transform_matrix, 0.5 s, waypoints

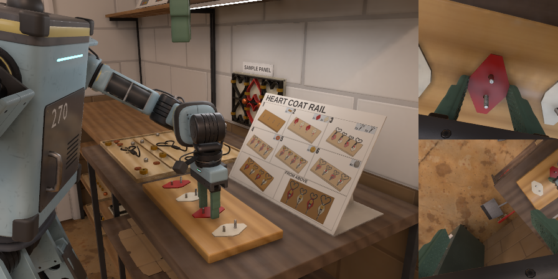R 380 -336 458, 0 0 -100, 0 100 0, 110. L 419 -21 34, 0 0 -100, -44 90 0, 52. Base. Camera 398 -835 457, 3 96 -29, 100 -4 -2
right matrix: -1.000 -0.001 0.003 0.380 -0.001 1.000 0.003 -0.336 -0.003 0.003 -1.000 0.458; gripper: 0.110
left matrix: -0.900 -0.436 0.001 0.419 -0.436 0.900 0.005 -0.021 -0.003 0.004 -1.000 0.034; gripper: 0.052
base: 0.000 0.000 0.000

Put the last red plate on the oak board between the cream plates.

left matrix: -0.900 -0.436 0.001 0.419 -0.436 0.900 0.005 -0.020 -0.003 0.004 -1.000 0.037; gripper: 0.067
